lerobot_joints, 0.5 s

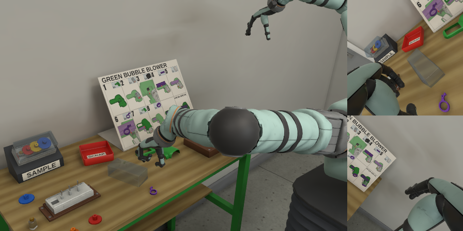R joints 141 52 -91 81 -111 99 -152, 553 -70 430, 0 0 -100, 100 0 0, 81, tips 13 -10 103, 18 89 104, 3 90 105. L joints 92 116 -98 122 75 -56 85, 443 485 117, 1 0 -100, -89 -46 0, 20, tips 13 -16 90, 14 -62 92, 5 -37 62. Torso joints 188. Base. Camera -264 932 674, 72 -54 -43, -59 -81 2
{"right_j1.pos": 141.3, "right_j2.pos": 52.4, "right_j3.pos": -90.6, "right_j4.pos": 81.5, "right_j5.pos": -111.3, "right_j6.pos": 99.0, "right_j7.pos": -151.5, "right_grip.pos": 100, "right_thumb_x.pos": 12.7, "right_thumb_y.pos": -10.4, "right_thumb_z.pos": 103.3, "right_index_x.pos": 17.8, "right_index_y.pos": 89.0, "right_index_z.pos": 104.3, "right_middle_x.pos": 3.4, "right_middle_y.pos": 89.6, "right_middle_z.pos": 105.3, "left_j1.pos": 92.1, "left_j2.pos": 116.2, "left_j3.pos": -98.4, "left_j4.pos": 121.9, "left_j5.pos": 75.1, "left_j6.pos": -56.1, "left_j7.pos": 85.4, "left_grip.pos": 25, "left_thumb_x.pos": 13.1, "left_thumb_y.pos": -16.4, "left_thumb_z.pos": 90.2, "left_index_x.pos": 13.7, "left_index_y.pos": -62.3, "left_index_z.pos": 91.5, "left_middle_x.pos": 5.2, "left_middle_y.pos": -36.5, "left_middle_z.pos": 62.2, "t1.pos": 187.7, "forward.pos": 0.0, "left.pos": 0.0, "turn_left.pos": 0.0}

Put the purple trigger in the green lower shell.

{"right_j1.pos": 141.3, "right_j2.pos": 52.3, "right_j3.pos": -90.6, "right_j4.pos": 81.5, "right_j5.pos": -111.3, "right_j6.pos": 99.0, "right_j7.pos": -151.5, "right_grip.pos": 100, "right_thumb_x.pos": 12.6, "right_thumb_y.pos": -10.3, "right_thumb_z.pos": 103.3, "right_index_x.pos": 17.8, "right_index_y.pos": 89.0, "right_index_z.pos": 104.3, "right_middle_x.pos": 3.4, "right_middle_y.pos": 89.6, "right_middle_z.pos": 105.3, "left_j1.pos": 90.0, "left_j2.pos": 114.7, "left_j3.pos": -99.8, "left_j4.pos": 121.6, "left_j5.pos": 70.7, "left_j6.pos": -53.7, "left_j7.pos": 88.1, "left_grip.pos": 25, "left_thumb_x.pos": 13.1, "left_thumb_y.pos": -16.4, "left_thumb_z.pos": 90.2, "left_index_x.pos": 13.7, "left_index_y.pos": -62.1, "left_index_z.pos": 91.7, "left_middle_x.pos": 5.2, "left_middle_y.pos": -36.5, "left_middle_z.pos": 62.3, "t1.pos": 187.6, "forward.pos": 0.0, "left.pos": -0.1, "turn_left.pos": 0.0}
